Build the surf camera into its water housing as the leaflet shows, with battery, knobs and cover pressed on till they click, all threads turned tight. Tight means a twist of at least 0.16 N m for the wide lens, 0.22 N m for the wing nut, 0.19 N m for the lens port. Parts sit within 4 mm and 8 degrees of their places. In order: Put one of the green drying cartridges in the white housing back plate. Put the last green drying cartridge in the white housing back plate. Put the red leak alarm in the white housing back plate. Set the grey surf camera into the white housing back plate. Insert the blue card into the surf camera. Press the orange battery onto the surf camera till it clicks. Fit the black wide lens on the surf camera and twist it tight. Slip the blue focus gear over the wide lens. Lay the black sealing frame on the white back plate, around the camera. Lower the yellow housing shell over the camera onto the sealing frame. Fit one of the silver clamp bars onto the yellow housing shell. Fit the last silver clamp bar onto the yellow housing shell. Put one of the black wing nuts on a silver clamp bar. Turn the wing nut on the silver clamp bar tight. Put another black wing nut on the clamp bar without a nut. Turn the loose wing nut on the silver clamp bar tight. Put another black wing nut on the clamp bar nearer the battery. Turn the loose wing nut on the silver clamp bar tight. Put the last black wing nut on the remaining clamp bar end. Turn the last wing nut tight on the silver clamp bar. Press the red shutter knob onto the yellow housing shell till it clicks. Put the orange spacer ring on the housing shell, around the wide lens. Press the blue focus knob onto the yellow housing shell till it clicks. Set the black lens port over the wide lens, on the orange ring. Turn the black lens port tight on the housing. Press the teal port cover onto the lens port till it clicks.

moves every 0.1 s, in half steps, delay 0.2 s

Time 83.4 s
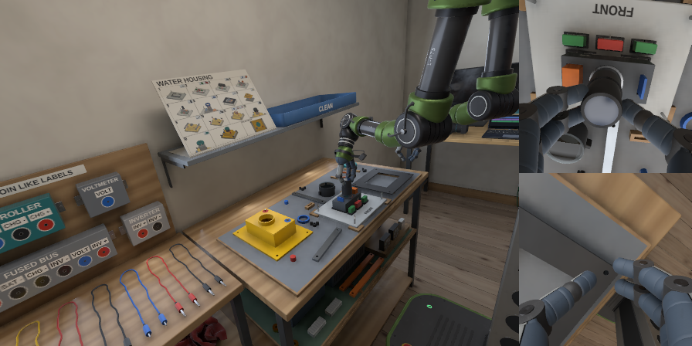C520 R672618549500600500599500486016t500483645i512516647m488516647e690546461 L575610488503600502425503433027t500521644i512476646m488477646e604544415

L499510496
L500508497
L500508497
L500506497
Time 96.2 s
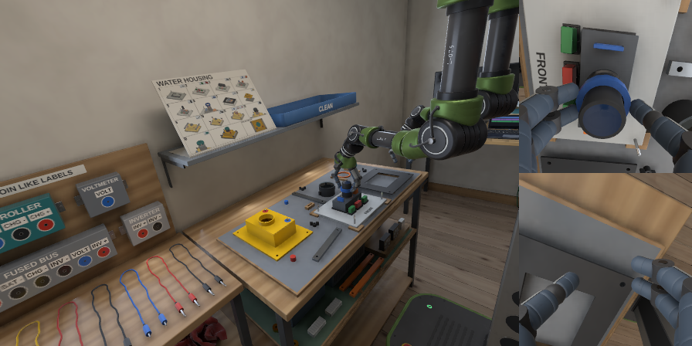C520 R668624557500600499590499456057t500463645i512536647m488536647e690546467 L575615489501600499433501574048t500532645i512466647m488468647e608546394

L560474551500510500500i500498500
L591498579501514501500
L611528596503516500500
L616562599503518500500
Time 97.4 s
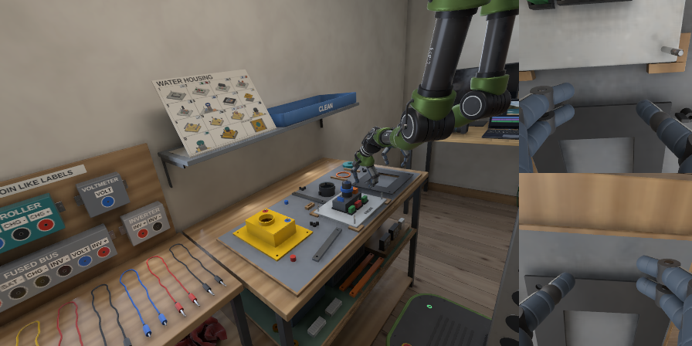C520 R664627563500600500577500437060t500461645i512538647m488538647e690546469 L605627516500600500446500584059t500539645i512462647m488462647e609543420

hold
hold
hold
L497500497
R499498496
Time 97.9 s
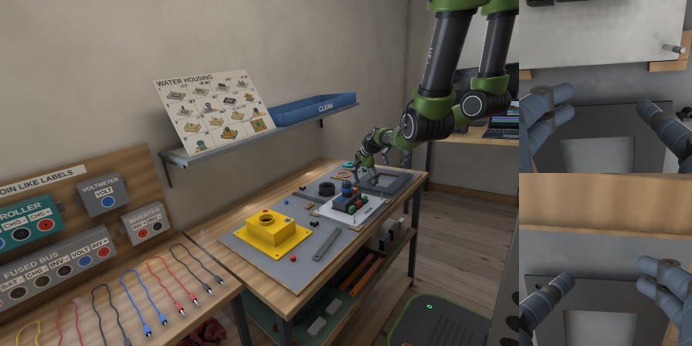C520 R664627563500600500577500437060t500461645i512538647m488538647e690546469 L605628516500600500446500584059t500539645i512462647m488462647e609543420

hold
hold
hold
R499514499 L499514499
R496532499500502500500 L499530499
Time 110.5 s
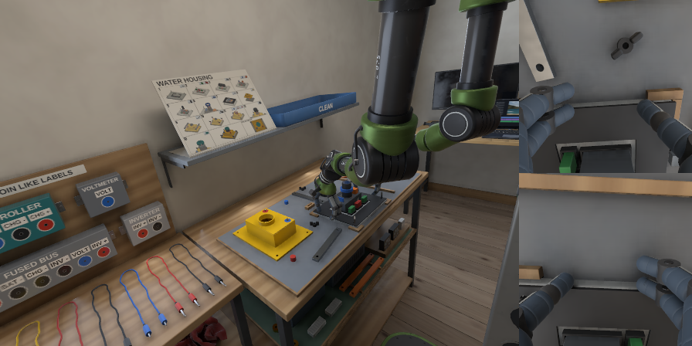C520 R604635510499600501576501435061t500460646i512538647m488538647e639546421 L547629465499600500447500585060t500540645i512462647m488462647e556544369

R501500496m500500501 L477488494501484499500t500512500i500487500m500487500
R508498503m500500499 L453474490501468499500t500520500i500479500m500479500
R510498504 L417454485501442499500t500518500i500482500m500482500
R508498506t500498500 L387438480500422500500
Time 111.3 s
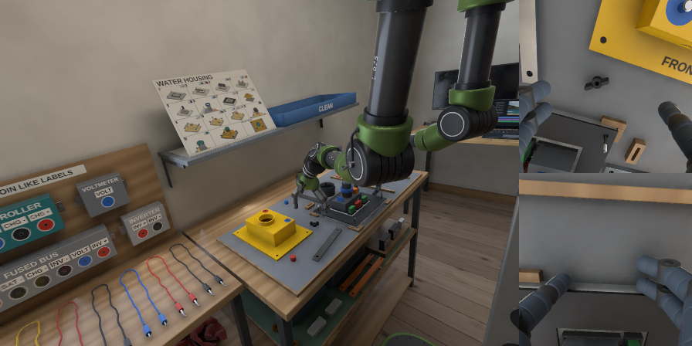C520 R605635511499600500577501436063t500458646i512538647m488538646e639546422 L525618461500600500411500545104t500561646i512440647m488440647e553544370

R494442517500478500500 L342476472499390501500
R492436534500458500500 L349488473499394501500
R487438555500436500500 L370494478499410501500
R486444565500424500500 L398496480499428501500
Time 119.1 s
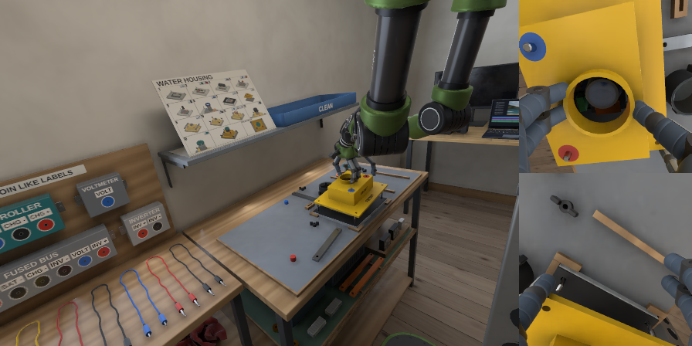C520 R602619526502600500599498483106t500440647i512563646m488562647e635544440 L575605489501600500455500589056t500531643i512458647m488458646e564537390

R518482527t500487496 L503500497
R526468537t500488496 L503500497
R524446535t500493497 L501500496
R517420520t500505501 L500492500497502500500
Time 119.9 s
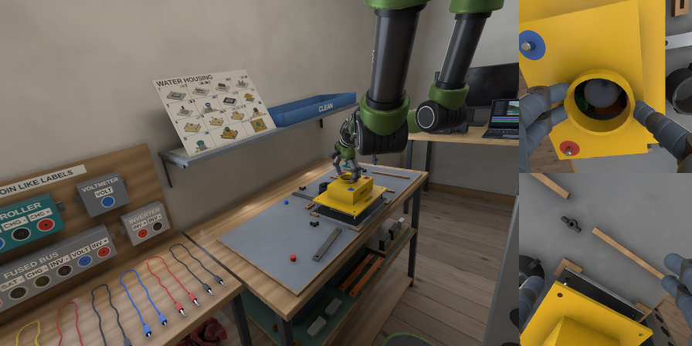C520 R607605532499600500599501486112t500434645i512563646m488562647e636544444 L575605490501600499456501590056t500532643i512459647m488459646e565536390

R500480497
hold
hold
hold
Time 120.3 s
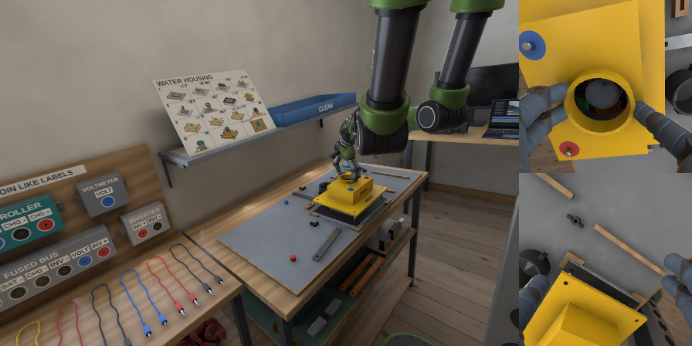C520 R607599532499600499599501486110t500436646i512563646m488562647e636544444 L575605490501600499456501590056t500532643i512459647m488459646e564536391

hold
hold
hold
R499498496 L500496494
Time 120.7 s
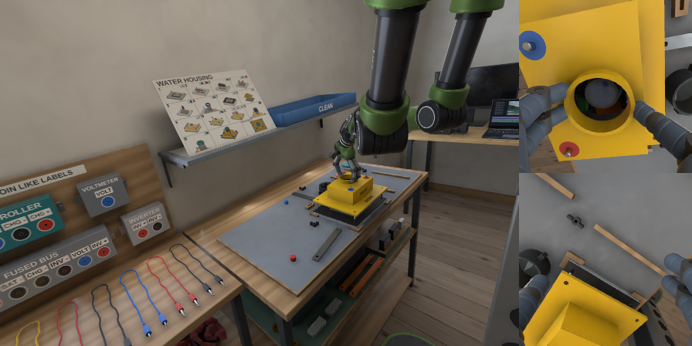C520 R607599532499600499599501486110t500436646i512563646m488562647e636544444 L575605490501600499456501590056t500532643i512459647m488459646e564536390

hold
hold
hold
L500496497
L499498499499500499500
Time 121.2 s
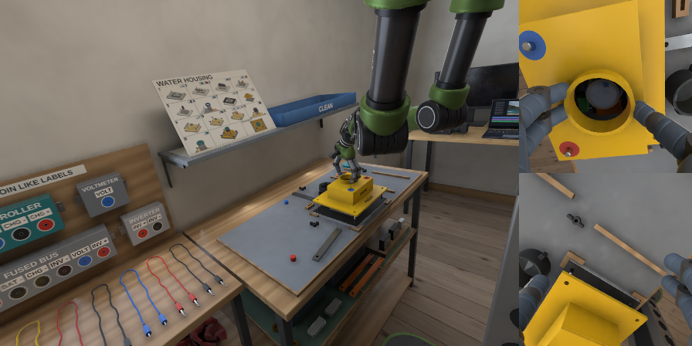C520 R606599532499600499599501486110t500436646i512563646m488562647e636544444 L575605489501600499456501590056t500532643i512459647m488459646e564537390

L496502499
L496504499497498497500
L496506499496498499500
L496506499496498499500
L496506499496500499500
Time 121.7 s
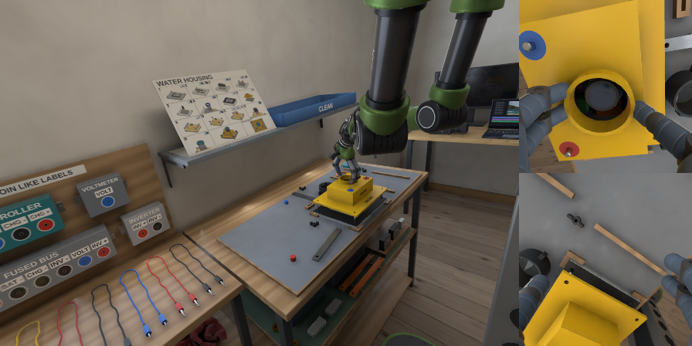C520 R606599532499600499599501486110t500436646i512563646m488562647e636544444 L575606489502600498455503589056t500532643i512459647m488459646e564536391

L497508497
L500508497
L500510497
L500510497
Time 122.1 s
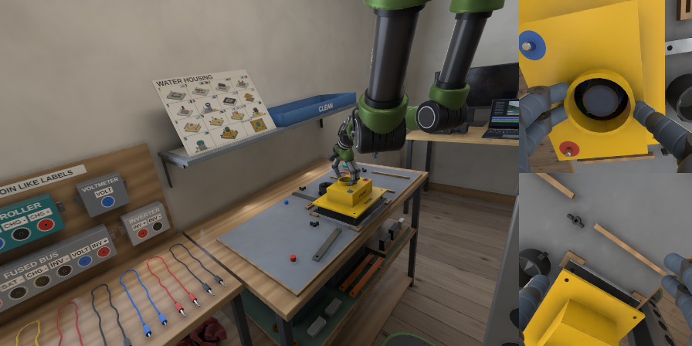C520 R606599532499600499599501486110t500436646i512563646m488562647e636544444 L574608490502600496455505589056t500532643i512459647m488459646e564535393

L500510497
L500510497
L500512497
L500510497
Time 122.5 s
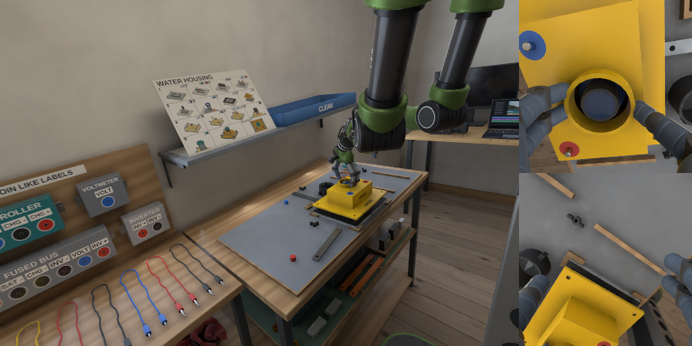C520 R606599532499600499599501486110t500436646i512563646m488562647e636544444 L574610490502600496455505589056t500532643i512459647m488459646e564535393

L500510497
L500510497
L500510497
L499510499
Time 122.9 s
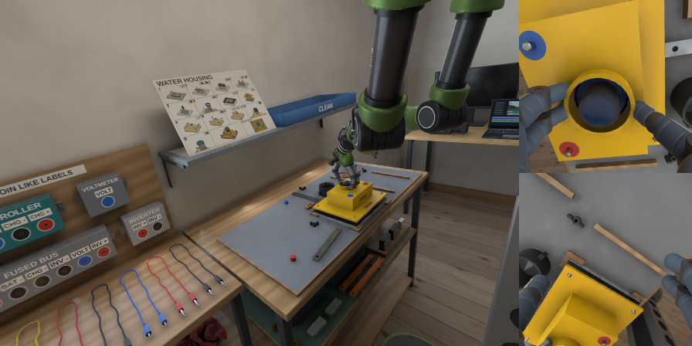C520 R606599532499600499599501486110t500436646i512563646m488562647e636544444 L574613489502600496455505589056t500532643i512459647m488459646e565535394

L500508497
L500506497
L500504497
L500504497
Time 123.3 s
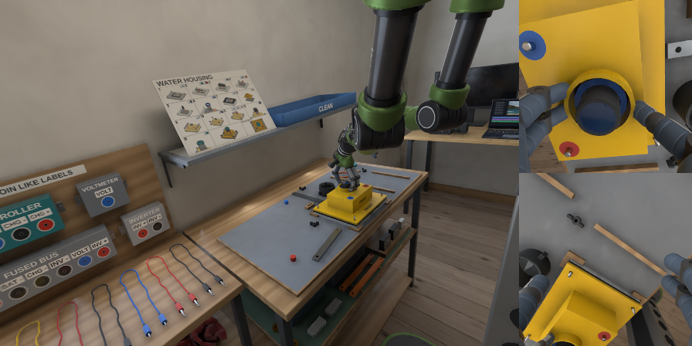C520 R606599532499600499599501486110t500436646i512563646m488562647e636544444 L574615490502600496455505589056t500532643i512459647m488459646e565534394

hold
hold
hold
hold
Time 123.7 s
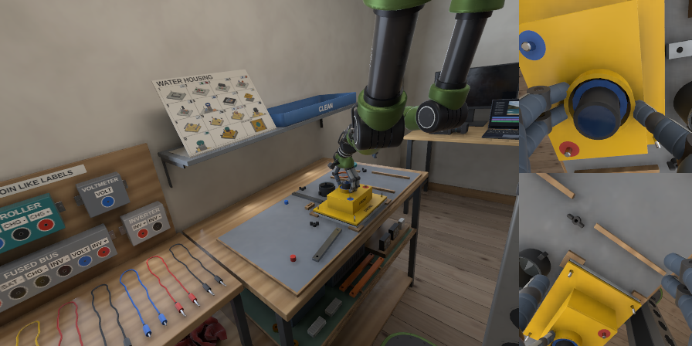C520 R606599532499600499599501486111t500435646i512563646m488563647e636544444 L574616490502600496455505589056t500532643i512459647m488459646e565534395

Rt500498500i500502500m500502500
Rt500495501i500505501m500506501
Rt500492500i500508500m500509500
Rt500492500i500508500m500509500
hold
Rt500497500
hold
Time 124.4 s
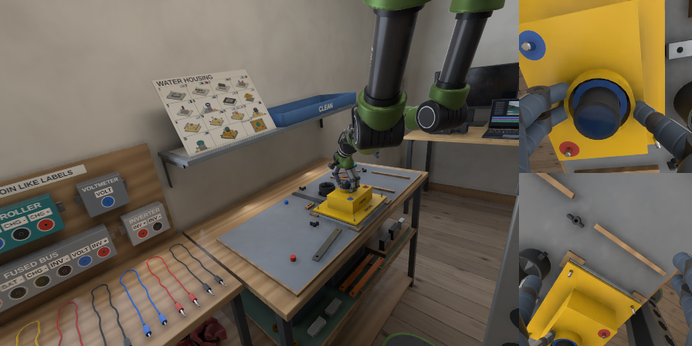C520 R606599532499600499599501486127t500425646i512574646m488574647e636544444 L574616490502600496455505589056t500532643i512459647m488459646e565534395

hold
Rt500504500i500495500m500495500 L500500497t500471490i500529494m500529494
Rt500512500i500488500m500488500 L500498497t500490498i500510499m500510499
Ri500488500m500489500 Lt500501500i500499500m500499500
Rt500510499i500489499m500490499 Lt500502500i500498500m500498500
Rt500510500i500489500m500489500 Lt500502500i500497500m500497500
R497498494500496497500t500511500i500488500m500489500 L500494497t500503500i500496500m500496500
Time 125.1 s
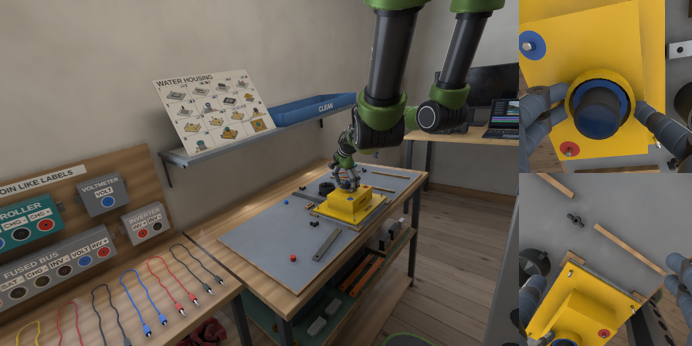C520 R606599532499600499599501486110t500436646i512561647m488563647e636544444 L574616490502600496455505589060t500534643i512458647m488457647e565534395

R482504484499484493500t500511500i500488500m500488500 L500478497t500512501i500493500m500493500
R459512470499466487500t500511499i500488496m500489498 L496458493500498500500t500511502i500496500m500496500
R425524448499440482500t500511496i500488491m500489494 L482436473500490500500i500501500m500501500
R394530428499420476500t500512490i500487485m500488488 L465420448500482500500i500502500
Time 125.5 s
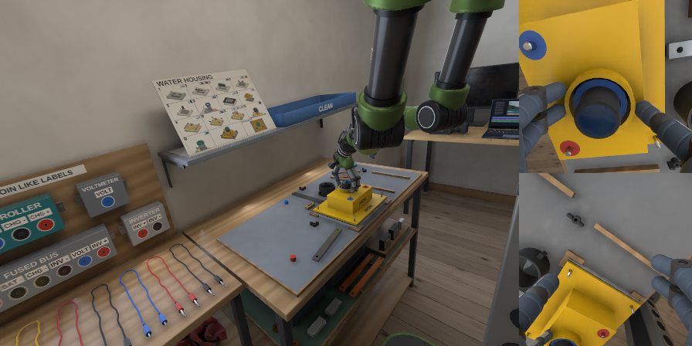C520 R605600531501600499599499490083t500449646i512547646m488549647e635544444 L574614490502600496455505589073t500542644i512452647m488452647e565535394

R371530411497408480500t500513485i500488488m500487486 L443414415503470500500
R360526403496406484500t500512488i500489493m500489490 L426410390503460500500
R356522398494408494500t500511493i500497498m500491495 L416412374501454501500
R356520396494408500500t500503497i500496499m500498498 L412412367500452503500
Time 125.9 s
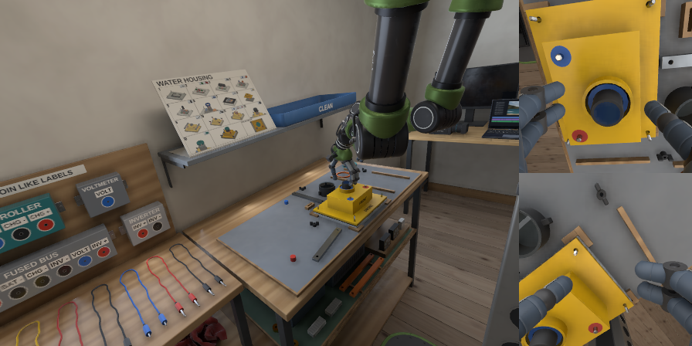C520 R589605520513599501594487532050t500465634i512531632m488532634e629543444 L569602482503600497446504584076t500547645i512453647m488453647e561541381

R360520389497404503500t500504499m500497499 L409412367500450503500
R365522386500400506500t500502499 L409412367500450503500
R375528376501394507500t500505498i500497499m500496499 L409412367500450503500
R388536366500390508500t500501500i500499500m500499500 L411412366500450503500
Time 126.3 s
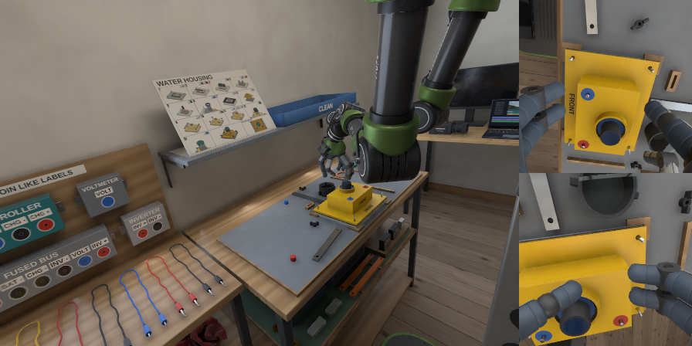C520 R566608503513599507565486575038t500472629i512526631m488527630e621542444 L555588461503600499426503567076t500547645i512453647m488454647e557545363

R411546355499390507500t500504499i500496499m500497499 L411412366500450503500
R435552347494390503500t500499501i500500501m500500501 L412412367499450501500
R467562343487394499500 L412414370497450503500
R495570343482396493500 L418418376497452503500
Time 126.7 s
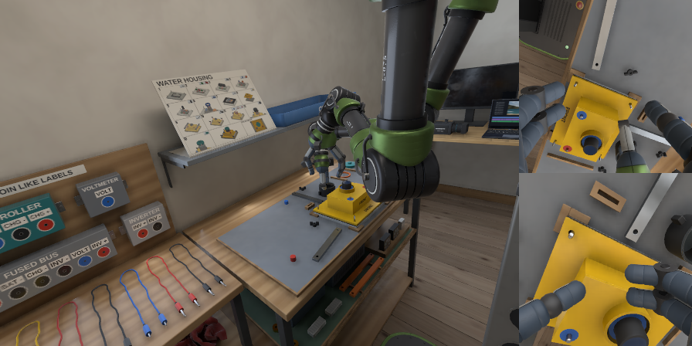C520 R548615482504599512511487599032t500475628i512523630m488524630e615541440 L540574440502600501410501544076t500547645i512453647m488454647e556546349

R517574350480396492500i500501500 L429430393499460504500
R527574363480398492500 L446444415497468503500
R528562390480410494500 L466464446
R525546418484428496500 L483482472499490501500
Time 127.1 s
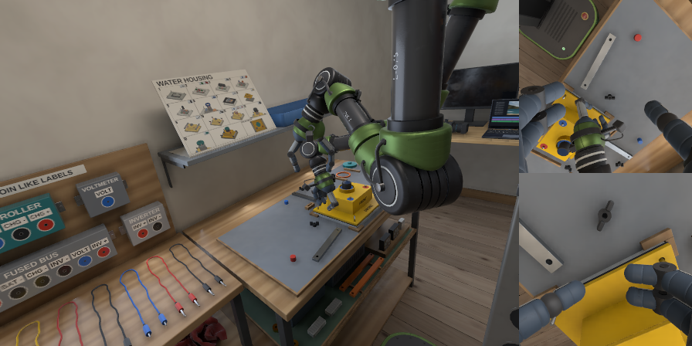C520 R547626457502600506454496589034t500474629i512524631m488525631e612541435 L528562421501600501402501521076t500547645i512453647m488454647e557545341

R517526452489456497500
hold
R503504492497492500500
hold
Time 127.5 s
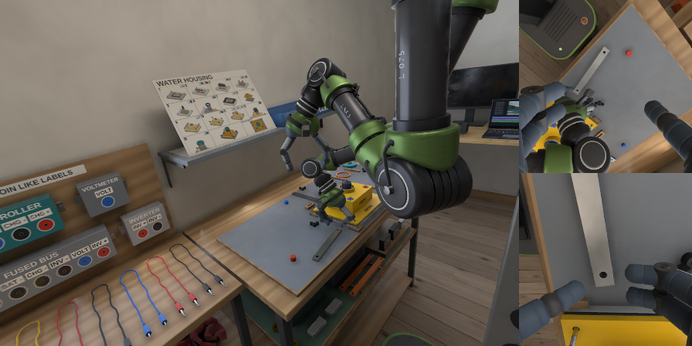C520 R551633444504600499424504565034t500474629i512525631m488525631e609541433 L524558416501600501401500515076t500547645i512453647m488454647e558545340

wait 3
R503498500 L503498500
R503500503 L503500503
hold
hold
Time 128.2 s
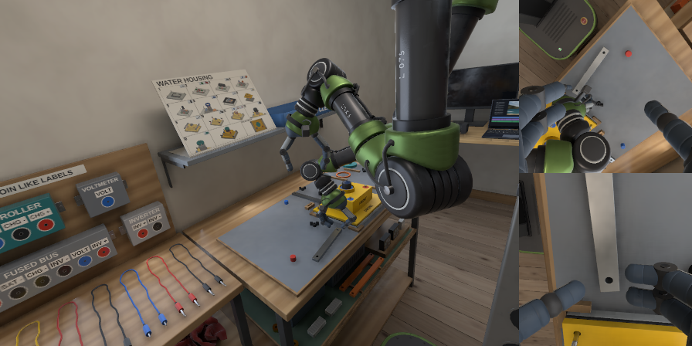C520 R551634444504600498423504564034t500474629i512525631m488525631e609541433 L524558416500600500401500515076t500547645i512453647m488454647e558545341

hold
hold
R500514497
R499528496499500501500
R499538496
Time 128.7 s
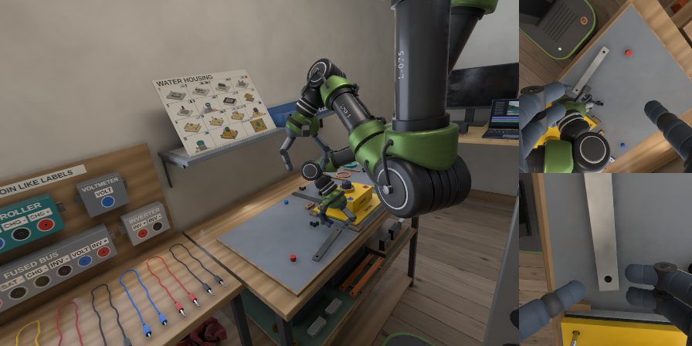C520 R551634444504600498423504564034t500474629i512525631m488525631e609541433 L524559417500600500401500515076t500547645i512453647m488454647e558545341

R500538497
R501528499
hold
hold
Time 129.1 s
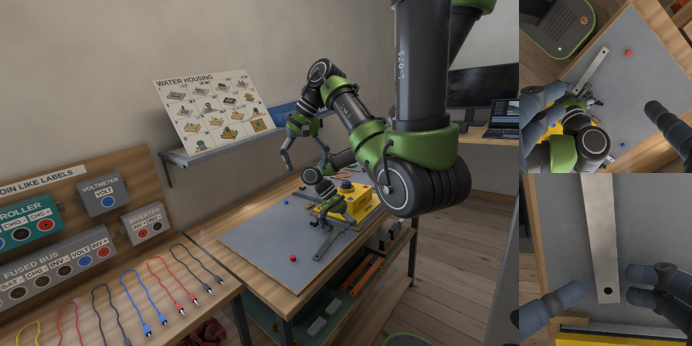C520 R550640444504600497423505564034t500474629i512525631m488525631e604539434 L524559417500600500401500515076t500547645i512453647m488454647e558545341

L504498499
hold
hold
Rt500505500i500495500m500495500
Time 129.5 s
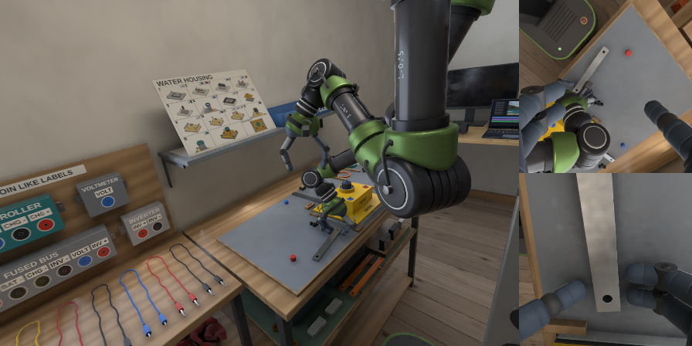C520 R550641444503600497423504564034t500474629i512525631m488525631e604539434 L524559417500600500401500515076t500547645i512453647m488454647e558545341

hold
Rt500505500i500495500m500495500
Rt500505500i500495500m500495500
Rt500505500i500495500m500495500
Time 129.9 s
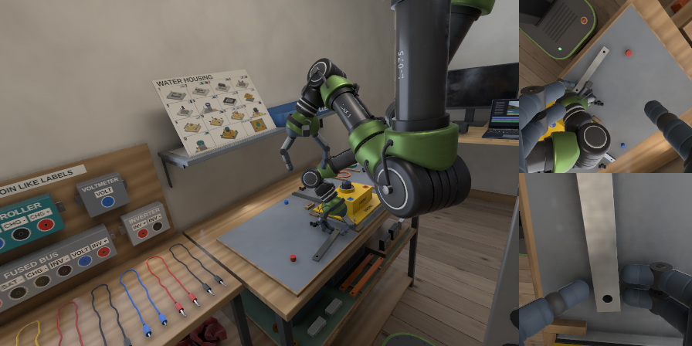C520 R550641444503600497423504564025t500478629i512520631m488520631e604539434 L524559417500600500401500515076t500547645i512453647m488454647e558545341

Rt500505501i500495500m500495500
Rt500501500i500499500m500499500
Rt500508495i500494497m500494497
Rt500516489i500488493m500488493
Rt500521484i500483490m500483490
